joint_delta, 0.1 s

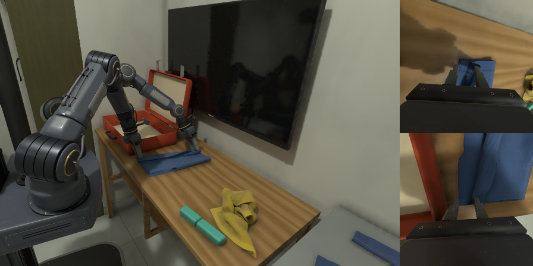R joints -58 71 -4 84 -31 43 72, 370 195 37, 22 -6 -97, 12 -99 9, 36. L joints 14 62 17 69 -18 31 12, 668 148 36, 33 -37 -87, 10 -90 42, 36. Torso joints 494. Base. Camera 157 -807 581, 45 80 -39, 88 -47 6

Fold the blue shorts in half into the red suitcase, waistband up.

R499509506486497507504500 L514499505503500500488500 B500500500
